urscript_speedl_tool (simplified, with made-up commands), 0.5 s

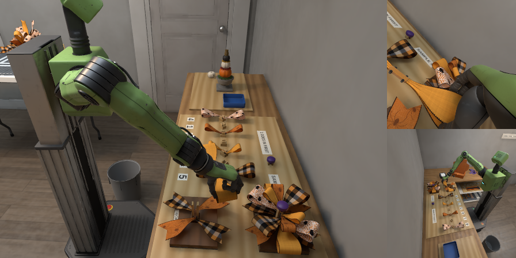R 100 637 617, 12 99 -7, 98 -10 19, 43, tips 15 15 124, 24 76 125, 6 70 125, -10 43 56. Base. Camera 1593, 0 54 84, 100 0 0

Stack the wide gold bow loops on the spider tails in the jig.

speedl(in_tool([0.001, 0.001, -0.001, 0.00, 0.00, 0.00]), a=5)
rq_move(179)
set_thumb([0.000, 0.000, 0.000])
set_index([0.000, 0.000, 0.000])
set_middle([0.000, 0.000, 0.000])
set_ring([0.000, 0.000, 0.000])
set_base([0.000, 0.000, -0.382])
